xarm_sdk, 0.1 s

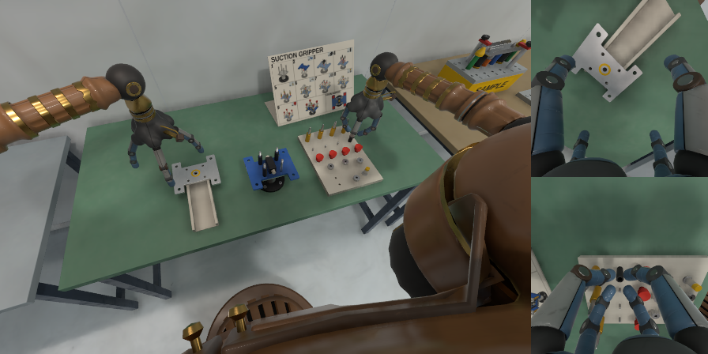R 618 -626 85, 1 0 -100, -66 75 0, 27, tips 0 -23 179, 23 0 179, 0 24 178, -23 0 179. L 679 113 163, 0 0 -100, -100 6 0, 195, tips 0 110 179, 110 0 179, 0 -110 179, -110 0 179. Camera 103 -28 769, 52 -20 -83, -35 -94 0
right.set_servo_cartesian([617.6, -625.7, 84.6, -179.8, 0.2, -138.4])
right.set_gripper_position(118)
right.move_thumb(0.0, -23.3, 178.6)
right.move_index(23.4, 0.2, 178.7)
right.move_middle(-0.3, 23.6, 178.4)
right.move_ring(-23.5, -0.3, 178.6)
left.set_servo_cartesian([678.6, 113.0, 162.7, -180.0, 0.0, -93.2])
left.set_gripper_position(850)
left.move_thumb(0.0, 110.3, 179.2)
left.move_index(109.5, 0.1, 179.1)
left.move_middle(0.1, -109.9, 179.0)
left.move_ring(-109.6, 0.5, 178.9)

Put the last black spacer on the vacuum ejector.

right.set_servo_cartesian([617.4, -625.4, 80.9, -179.7, 0.1, -138.4])
right.set_gripper_position(117)
right.move_thumb(0.0, -22.5, 178.4)
right.move_index(23.0, 0.2, 178.9)
right.move_middle(-0.3, 23.7, 178.4)
right.move_ring(-23.6, -0.3, 178.6)
left.set_servo_cartesian([678.6, 113.0, 162.6, -180.0, -0.1, -93.2])
left.move_thumb(0.0, 110.1, 179.2)
left.move_index(109.3, 0.7, 179.3)
left.move_middle(0.0, -109.8, 179.3)
left.move_ring(-109.4, 0.5, 179.0)
